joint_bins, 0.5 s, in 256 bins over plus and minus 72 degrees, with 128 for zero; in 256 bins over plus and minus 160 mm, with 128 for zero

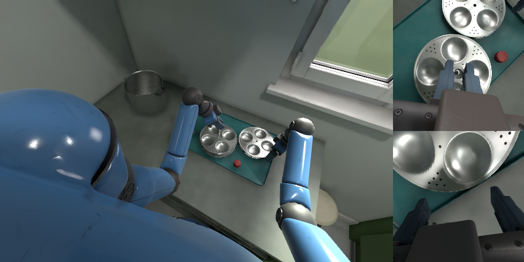R joints -13 33 72 3 -103 -54, 617 -79 56, 3 7 -100, 93 -38 0, 94. L joints 11 15 116 32 -109 -44, 547 195 172, 37 -44 -82, -76 -65 0, 17. Torso joints 632. Base. Camera 92 39 768, 50 31 -81, 53 -85 0

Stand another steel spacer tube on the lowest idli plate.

128 128 128 128 128 128 255 128 121 119 126 142 119 0 128 128 128 128
